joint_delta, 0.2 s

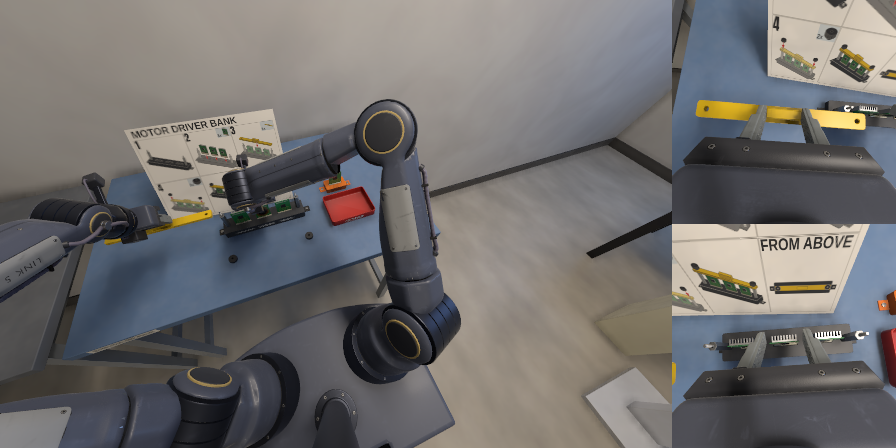R joints -15 50 33 94 96 -58 88, 544 48 106, 57 -1 -82, -1 -100 0, 53. L joints 51 14 49 111 130 -30 25, 512 306 160, 57 0 -82, 0 -100 0, 49. Torso joints 495. Base. Camera 39 -23 646, 52 -19 -83, -35 -94 0

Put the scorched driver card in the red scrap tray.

R500506496503492505509500 L500499500500501500500490 B500500500
